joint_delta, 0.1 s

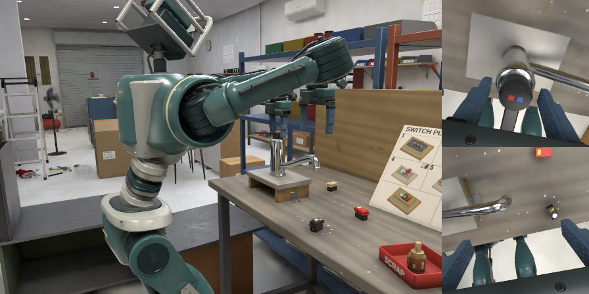R joints 121 46 -106 101 -68 93 -121, 444 -212 1080, -1 0 -100, -10 -99 1, 110. L joints 98 15 -86 81 97 -97 62, 486 22 1031, -1 0 -100, -9 -100 0, 58. Torso joints 380. Base. Camera -336 -986 1232, 49 85 -19, 87 -50 -3

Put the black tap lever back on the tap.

L510498507494507489499540 B500500500
